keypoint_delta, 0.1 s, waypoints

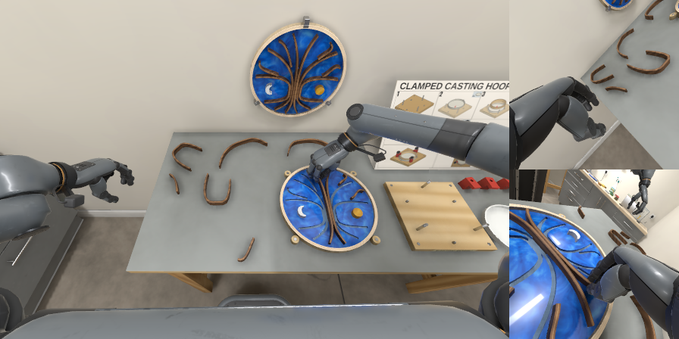R 220 581 394, -5 100 -4, -96 -6 -28, 0, tips 17 38 123, 24 54 125, 6 54 124, -14 43 57. L -363 475 283, 0 100 0, -24 0 -97, 38, tips 17 -20 124, 26 -74 125, 6 -74 125, -13 -40 67. Base. Camera 611, 0 81 59, 100 0 0

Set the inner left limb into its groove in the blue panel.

R500500500t502509497i500495498m500496498r500500500 L500500500501500505499500496t500500500i500500500m500500500r500500499 B500500500
